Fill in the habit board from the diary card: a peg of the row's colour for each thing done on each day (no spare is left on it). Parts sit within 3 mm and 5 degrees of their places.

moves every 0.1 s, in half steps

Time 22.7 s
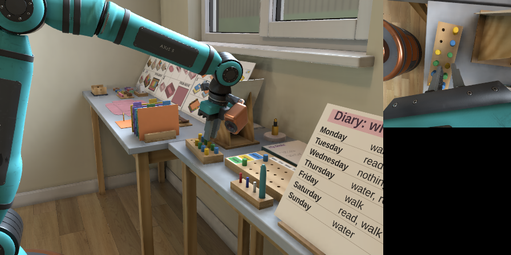C517 R516590517481596520574500568020

R495512503
R498522501
R498528501
R498526499
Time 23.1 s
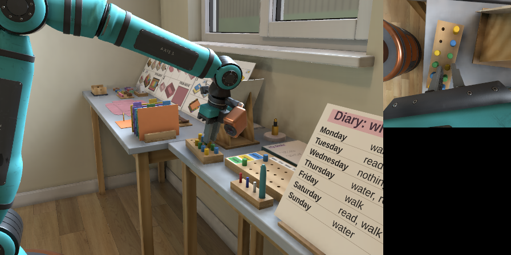C517 R516593518481596520574500568020

R498518499
R498510499
R498504501
hold
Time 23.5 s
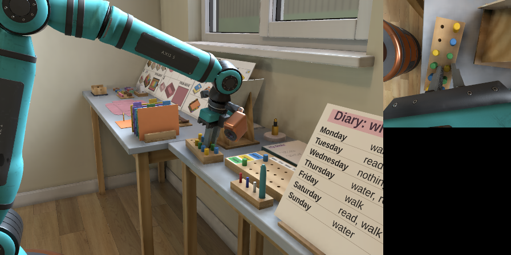C517 R516596518481596520574500568020

hold
R498498499500500500480
hold
hold
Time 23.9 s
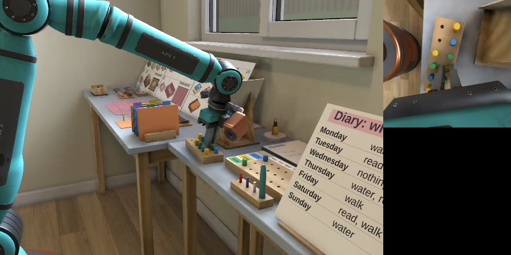C517 R516596518481596520574500568012

hold
R498488499
R498472499
R498450501
R498434501
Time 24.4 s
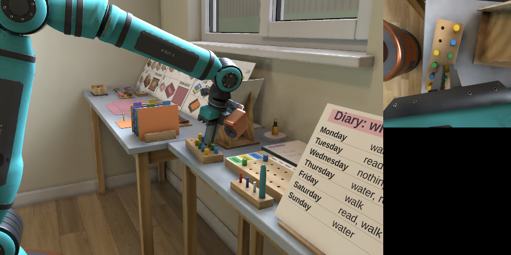C517 R516593518481596520574500568012

R508432488500498500500
R525440464500494500500
R548456437500488500500
R565474415500480500500
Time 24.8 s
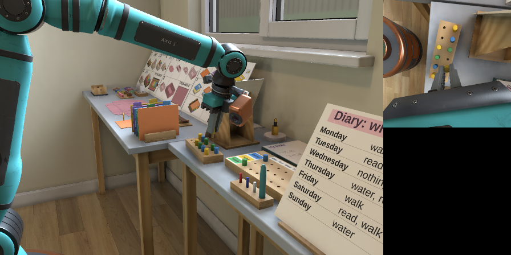C517 R518584515481596520572500569012

R574490403500474500500
R579496396500472500500
R579496394498470499500
R579494394498470499500
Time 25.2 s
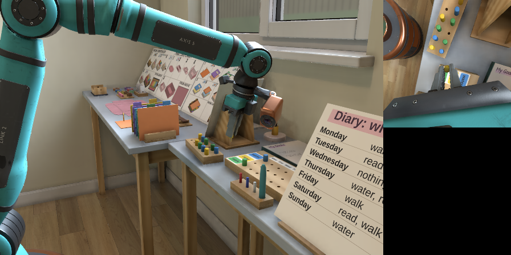C517 R533582496478596517560500580012

R578492398498470499500
R575494401500474500500
R565502415501480498500
R549518433499486498500
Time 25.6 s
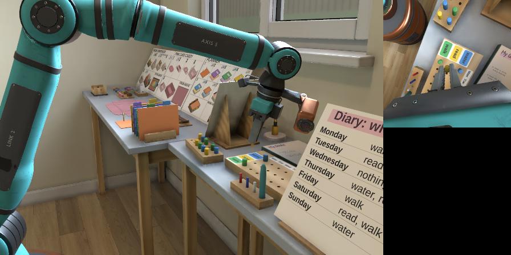C517 R546581480475596513547500588012

R529532458498492499500
R514544479498496499500
R504542493
R499530498
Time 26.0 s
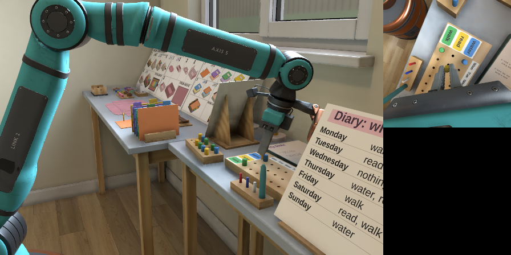C517 R550588474475596512544500590012

R498516499
hold
R498502501
hold
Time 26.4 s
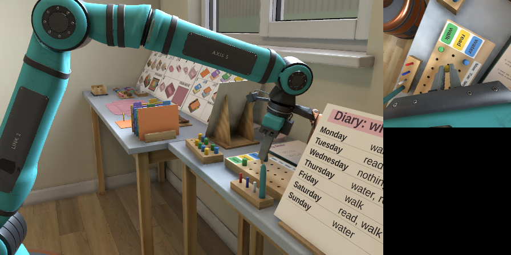C517 R550591474475596512544500590012

hold
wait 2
R498500501
R497502503
R497504503
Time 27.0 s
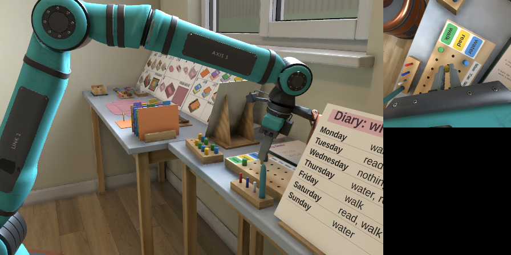C517 R550591475475596512544500590012

R497504503
R498506501
R498508501
R498510501
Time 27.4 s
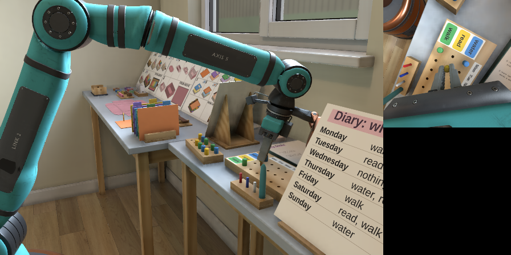C517 R550592475475596512544500590012

R498512501
R498512499
R498512501
R498512501
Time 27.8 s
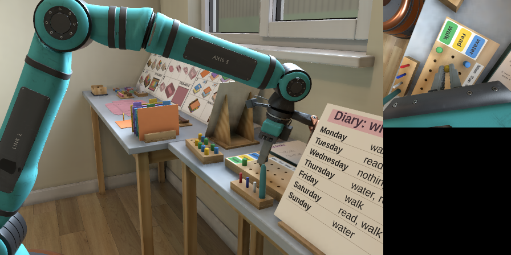C517 R550595475475596512544500590012

R498510501
hold
hold
hold
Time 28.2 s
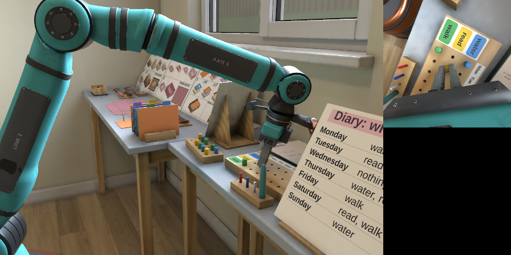C517 R550596475475596512544500590012

R496498499500500500515
R496498499500500500509
hold
hold
R498494501
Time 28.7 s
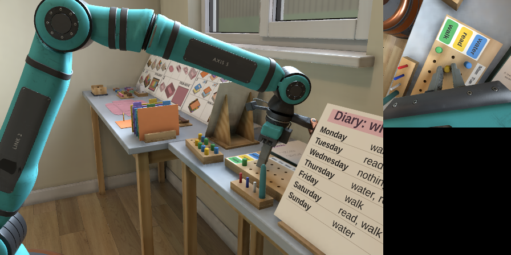C517 R549597475475596512544500590021

R498480501
R498462501
R498442499
R495430503
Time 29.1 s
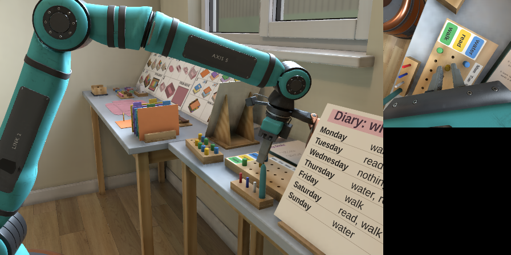C517 R549593475475596512544500590021

R480434519
R457444539
R434464562
R419480576500502500500
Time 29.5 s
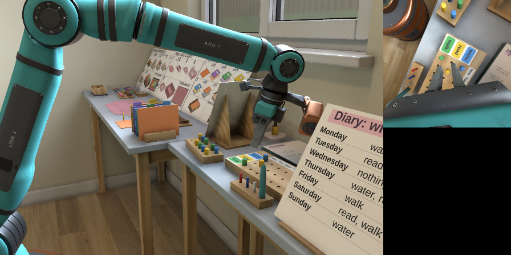C517 R544583480475596512544500590021

R411490584502504501500
R408492586
R411490584502504501500
R417494578
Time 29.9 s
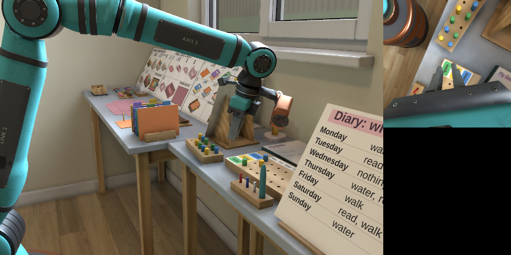C517 R530582494475596512545500589021

R434508562500502500500
R452524542
R474538524
R486542511
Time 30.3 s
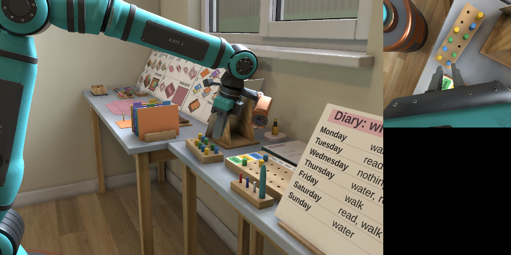C517 R521585503476596512546500589021

R495534503
R498522499
hold
hold
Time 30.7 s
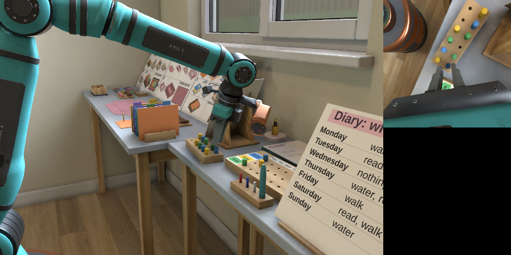C517 R521590503475596513546500589021

hold
R498498501
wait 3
R498498501
R495502503
R495512503
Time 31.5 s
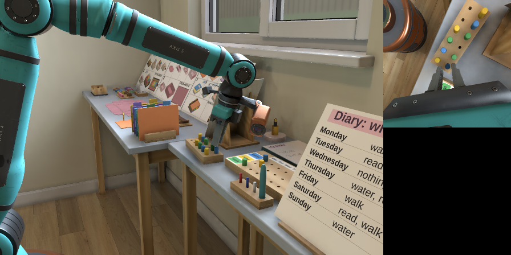C517 R520590503475596513546500589021

R496522501
R498528501
R498526501
R498518501
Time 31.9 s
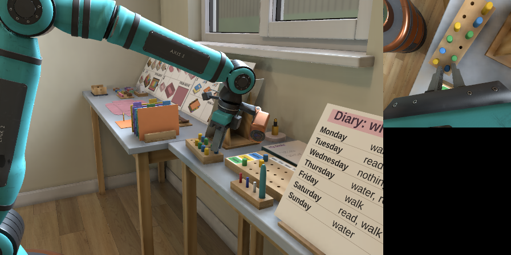C517 R520595504475596513546500589021

R498510499
R498504499
hold
hold
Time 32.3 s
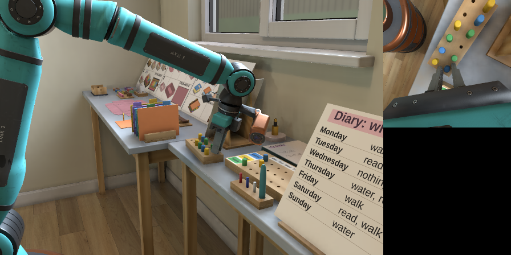C517 R520596503475596513546500589021

R498498499500500500479
hold
hold
hold
R498488501
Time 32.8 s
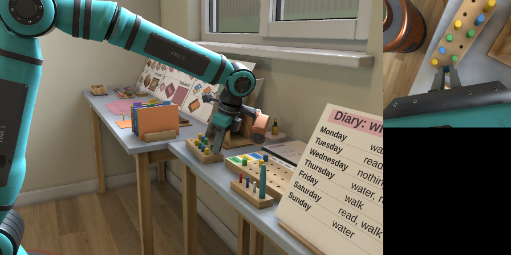C517 R520596503475596513546500589012

R498470501
R498450501
R498434499
R510426488
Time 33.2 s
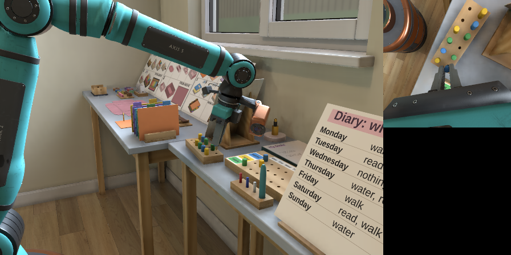C517 R520589503475596513546500589012

R532426470
R559432447
R582448426500498500500
R597466412
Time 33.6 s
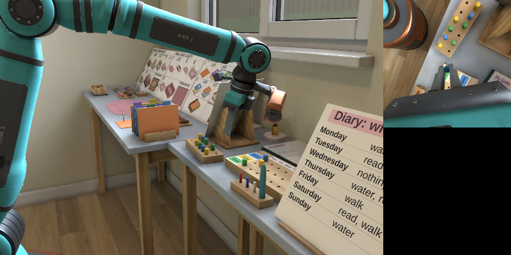C517 R531578494475596513546500589012

R605478406
R606490402500498500500
R608498403498496499500
R604508403
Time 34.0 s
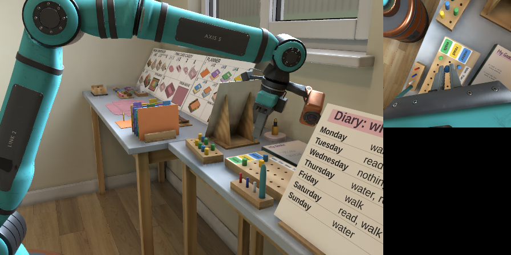C517 R546577480475596513545500589012

R599516410
R583528422501498498500
R563540443
R537550465
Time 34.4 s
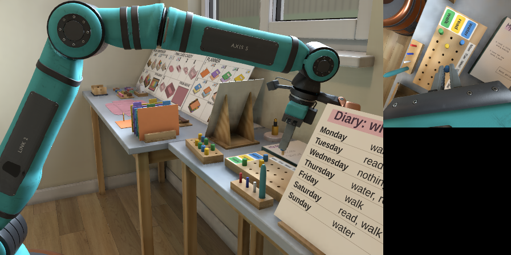C517 R562582466475596513543500590012

R518552482
R504546493
R498532499
R498518501
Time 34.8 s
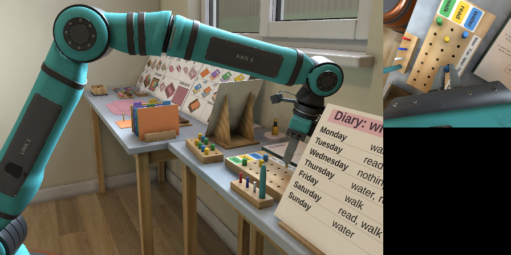C517 R564590464475596512543500590012

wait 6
R498496501
hold
hold
R498498501
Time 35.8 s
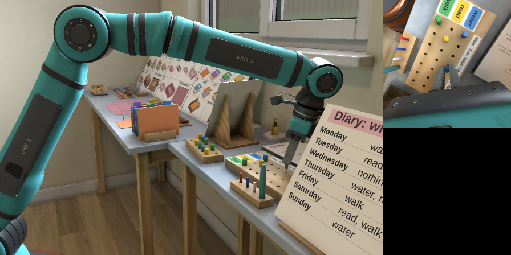C517 R564591465475596512543500590012

R498502501
R497508503
R497510503
R498512501
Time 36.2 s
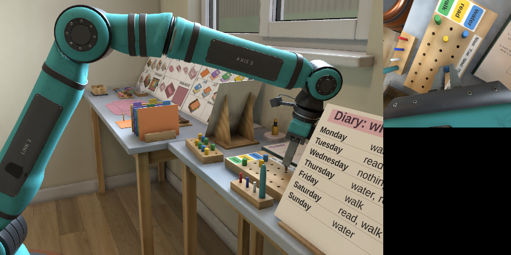C517 R564592465475596512543500590012

R498510499
R498510499
R498510499
R498512501
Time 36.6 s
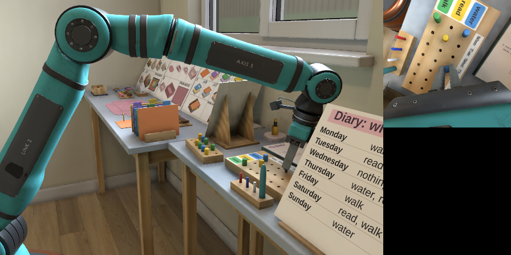C517 R564594465475596512543500590012

R498512501
R498510501
hold
hold
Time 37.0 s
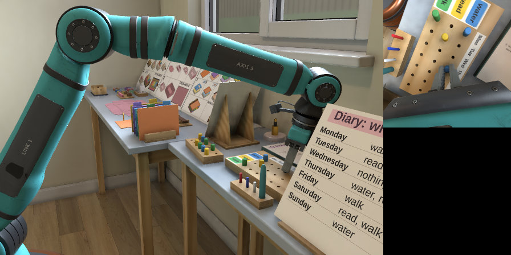C517 R564596465475596512543500590012

hold
hold
R498498501500500500515
R498498501500500500508
hold
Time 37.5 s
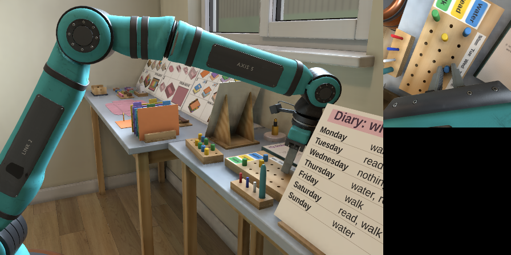C517 R564597465475596512543500590020

hold
R498490499
R498474499
R498454499
R498436499
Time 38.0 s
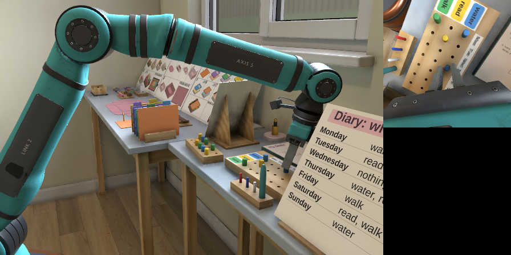C517 R564592465475596512543500590020

R486430506
R458438521500504500500
R427450541500508500500
R401468560500514500500
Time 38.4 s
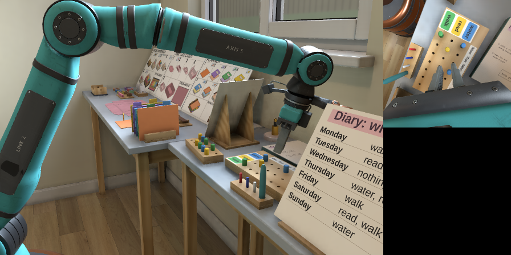C517 R559584468475596513545500589020

R387484571500520500500
R383494580500524500500
R383496585500526500500
R388496590500526500500
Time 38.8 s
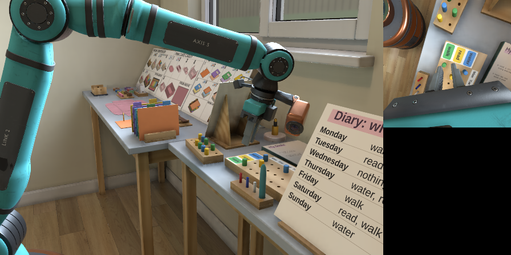C517 R540582481477596515556500583020

R393496594500528500500
R396494599500528500500
R399494602500528500500
R406492608500528500500
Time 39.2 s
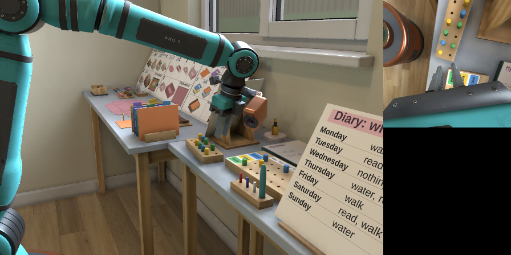C517 R521582499481596519570500572020

R413492610502526501500
R422492610502522501500
R435500602502516501500
R449514583502512501500
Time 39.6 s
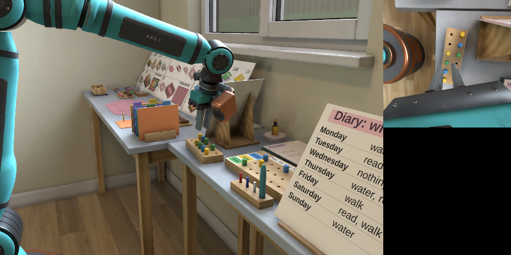C517 R509581517483596521578500562020

R468530559
R482540532
R492540514
R497530503500500500500
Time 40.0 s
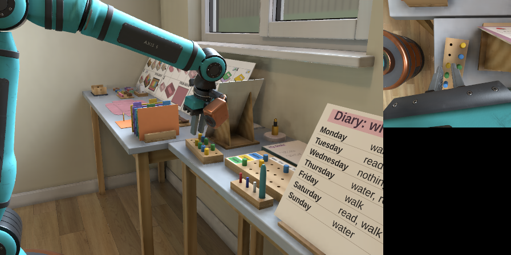C517 R506588522483596522579500561020

R498518501
R498508499
hold
hold
hold
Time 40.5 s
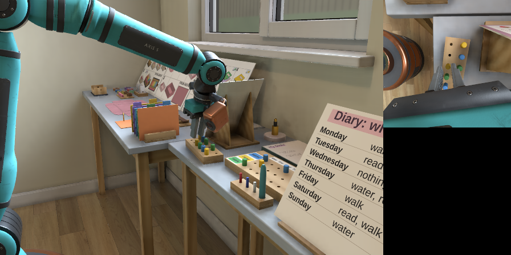C517 R506590522483596522579500561020

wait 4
R500512500
R499526502
R499534502
R498530501
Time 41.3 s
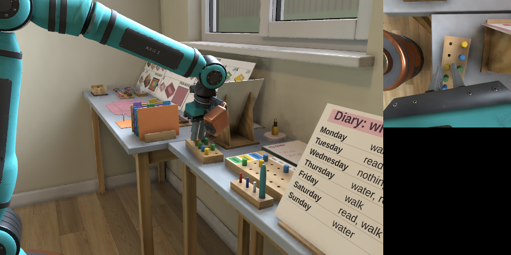C517 R506593523483596522579500561020

R498518499
R498510499
hold
hold
